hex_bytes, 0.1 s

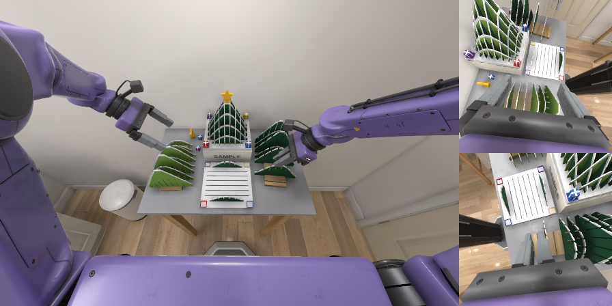R 172 454 290, -48 88 4, 8 0 100, 13. L -210 370 340, 65 76 -1, -1 0 -100, 94. Base. Head 0 54. Camera 1502, 0 81 58, 100 0 0

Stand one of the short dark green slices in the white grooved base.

7B483F7C37FB80080EDDD800800800800800800000800800800800800
